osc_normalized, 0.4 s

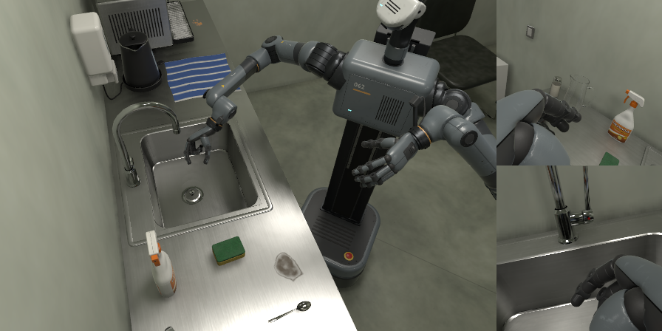R 433 -530 944, 62 32 -72, 37 -92 -9, 27, tips 17 16 124, 26 77 125, 6 43 75, -13 40 66. L 452 38 1287, 12 -80 -59, -99 -13 -2, 96, tips 17 13 122, 29 -106 124, 6 -107 125, -18 -107 121. Camera 1204 79 2092, -56 -29 -77, -47 89 1

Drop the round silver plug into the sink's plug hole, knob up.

[-0.030, 0.035, 0.139, 0.034, -0.077, 0.014, 0.44, 0.000, 0.000, 0.000, 0.000, 0.000, 0.000, 0.000, 0.000, 0.000, 0.000, 0.000, 0.000, 0.000, 0.000, 0.000, 0.000, 0.000, 0.000, -1.00, 0.000, 0.000, 0.000, 0.000, 0.000, 0.000, 0.000, 0.000, 0.000, 0.000, 0.000, 0.000]
